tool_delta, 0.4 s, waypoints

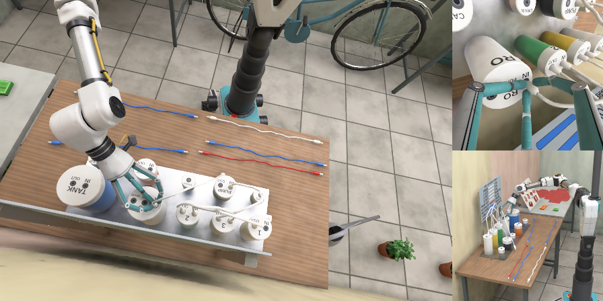R -120 712 122, 47 77 -43, 54 -63 -56, 12, tips 0 -8 197, 13 9 198, -12 5 198. Base. Camera 909, 12 92 38, 99 -13 0

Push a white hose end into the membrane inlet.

R500503499503500499503t500498500i500501500m499501500 B500500500
